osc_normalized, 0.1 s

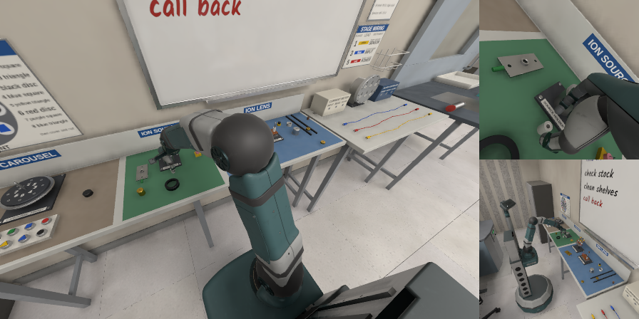R 602 182 45, -1 3 -100, 97 25 0, 23, tips 16 20 124, 15 72 126, 6 44 74. Base. Head -27 44. Camera 13 136 566, 64 -33 -69, -46 -89 0

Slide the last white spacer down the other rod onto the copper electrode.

[0.001, 0.000, -0.031, 0.000, 0.000, 0.000, 0.66, 0.000, 0.007, 0.000, 0.000, -0.010, 0.000, 0.000, 0.000, 0.000, 0.000, 0.000, 0.000, 0.000, 0.000]
